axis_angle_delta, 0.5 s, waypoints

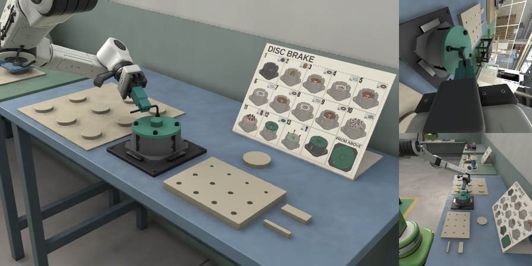R 652 156 122, -18 -86 -48, -6 -48 87, 5. Base. Camera -154 -807 641, 66 61 -43, 69 -73 3

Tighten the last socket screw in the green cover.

position: 0.5 1.0 0.0; rotation: 0.00 0.00 -1.00 12.1; gripper: 0.0
base: 0.0 0.1 0.0
